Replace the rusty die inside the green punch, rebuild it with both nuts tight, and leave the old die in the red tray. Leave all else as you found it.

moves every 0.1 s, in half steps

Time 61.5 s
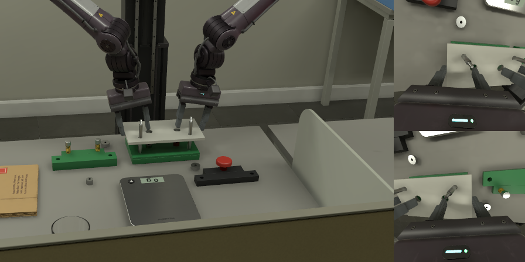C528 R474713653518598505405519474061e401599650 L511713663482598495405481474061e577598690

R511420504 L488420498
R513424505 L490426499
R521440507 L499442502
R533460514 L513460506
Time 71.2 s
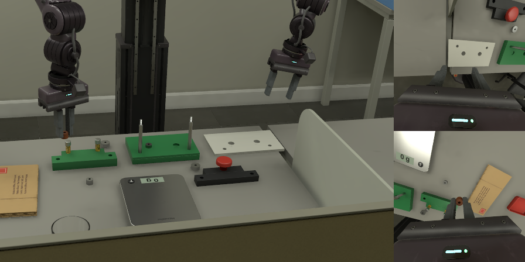C528 R434696605500600500424499435016e394581650 L574696684480598494406479474060e609583745

B500491500
B500480500
B500469500
B500460500
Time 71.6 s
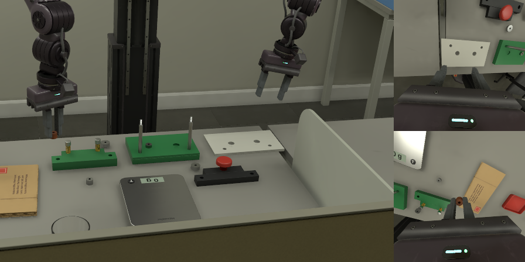C528 R425695602499600499424499435016e386581648 L564696681479598494406479474060e601583742

B500453500
B500447500
R501498503 B500443500
B500440500
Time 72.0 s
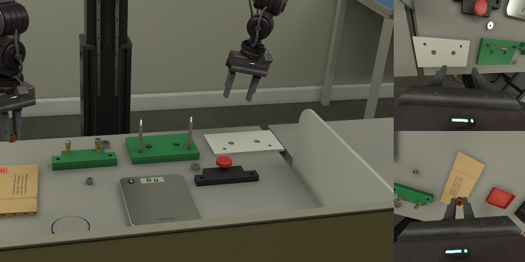C528 R401696596500600500424500435016e364581642 L540696675480598494406479474060e579583736

B500438500
B500438500
B500441500
B500445500
